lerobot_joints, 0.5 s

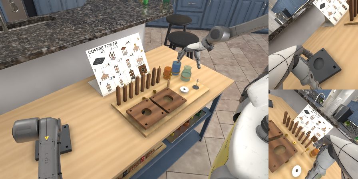R joints 17 139 -49 119 -31 17 153, 445 -503 233, 0 0 -100, 100 0 0, 104, tips 9 -10 133, 25 112 135, 7 113 135, -11 113 131. L joints 57 51 -43 87 70 -65 5, 769 254 106, 0 0 -100, -81 59 0, 104, tips 9 9 133, 26 -111 135, 6 -112 135, -11 -43 71. Torso joints 625. Base. Camera 186 463 836, 42 -64 -65, -83 -56 2
{"right_j1.pos": 16.8, "right_j2.pos": 139.0, "right_j3.pos": -49.4, "right_j4.pos": 118.7, "right_j5.pos": -30.8, "right_j6.pos": 16.8, "right_j7.pos": 153.4, "right_grip.pos": 100, "right_thumb_x.pos": 8.8, "right_thumb_y.pos": -9.9, "right_thumb_z.pos": 133.1, "right_index_x.pos": 24.9, "right_index_y.pos": 112.2, "right_index_z.pos": 134.9, "right_middle_x.pos": 6.5, "right_middle_y.pos": 112.7, "right_middle_z.pos": 135.3, "right_ring_x.pos": -11.4, "right_ring_y.pos": 113.1, "right_ring_z.pos": 131.4, "left_j1.pos": 57.3, "left_j2.pos": 50.6, "left_j3.pos": -43.0, "left_j4.pos": 87.3, "left_j5.pos": 70.3, "left_j6.pos": -65.5, "left_j7.pos": 4.8, "left_grip.pos": 100, "left_thumb_x.pos": 8.9, "left_thumb_y.pos": 8.8, "left_thumb_z.pos": 133.4, "left_index_x.pos": 25.8, "left_index_y.pos": -111.2, "left_index_z.pos": 135.2, "left_middle_x.pos": 6.5, "left_middle_y.pos": -112.0, "left_middle_z.pos": 135.3, "left_ring_x.pos": -10.8, "left_ring_y.pos": -43.0, "left_ring_z.pos": 71.4, "t1.pos": 625.5, "forward.pos": 0.0, "left.pos": 0.0, "turn_left.pos": 0.0}

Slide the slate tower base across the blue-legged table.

{"right_j1.pos": 16.8, "right_j2.pos": 139.0, "right_j3.pos": -49.4, "right_j4.pos": 118.7, "right_j5.pos": -30.8, "right_j6.pos": 16.8, "right_j7.pos": 153.4, "right_grip.pos": 100, "right_thumb_x.pos": 8.8, "right_thumb_y.pos": -9.9, "right_thumb_z.pos": 133.1, "right_index_x.pos": 24.9, "right_index_y.pos": 112.2, "right_index_z.pos": 134.9, "right_middle_x.pos": 6.5, "right_middle_y.pos": 112.7, "right_middle_z.pos": 135.4, "right_ring_x.pos": -11.4, "right_ring_y.pos": 113.0, "right_ring_z.pos": 131.4, "left_j1.pos": 53.4, "left_j2.pos": 48.4, "left_j3.pos": -44.2, "left_j4.pos": 85.4, "left_j5.pos": 67.3, "left_j6.pos": -61.2, "left_j7.pos": 3.4, "left_grip.pos": 67, "left_thumb_x.pos": 11.6, "left_thumb_y.pos": -6.6, "left_thumb_z.pos": 133.8, "left_index_x.pos": 25.7, "left_index_y.pos": -90.7, "left_index_z.pos": 135.7, "left_middle_x.pos": 6.4, "left_middle_y.pos": -92.3, "left_middle_z.pos": 135.3, "left_ring_x.pos": -10.8, "left_ring_y.pos": -43.0, "left_ring_z.pos": 71.3, "t1.pos": 625.4, "forward.pos": 0.0, "left.pos": -0.3, "turn_left.pos": 0.0}
